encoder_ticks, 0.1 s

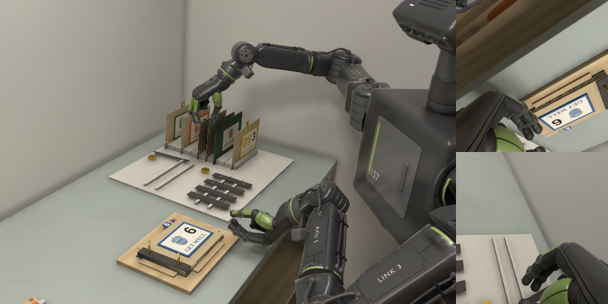R joints 86 104 -80 102 99 -58 -8, 380 -532 1017, 1 3 -100, 99 10 1, 16, tips 15 32 124, 24 62 125, 6 62 125, -10 40 66, -22 39 59. L joints 52 7 -91 124 5 -86 -104, 359 -141 938, 83 -56 -1, 7 9 99, 15, tips 15 -32 125, 24 -62 125, 7 -61 125, -10 -40 66, -22 -40 59. Torso joints 417. Base. Camera 567 738 1528, -18 -89 -42, -98 17 7
3023,3227,1140,3208,3170,1383,1953,16,15,32,124,24,62,125,6,62,125,-10,40,66,-22,39,59,2639,2128,1012,3458,2101,1065,864,15,15,-32,125,24,-62,125,7,-61,125,-10,-40,66,-22,-40,59,417,0,0,2048

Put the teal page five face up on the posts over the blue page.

2998,3261,1160,3199,3076,1392,2104,16,15,31,124,24,62,126,6,62,125,-10,40,65,-21,39,59,2639,2128,1012,3458,2101,1065,864,15,15,-32,125,24,-62,125,7,-61,125,-10,-40,66,-21,-39,59,417,0,0,2048
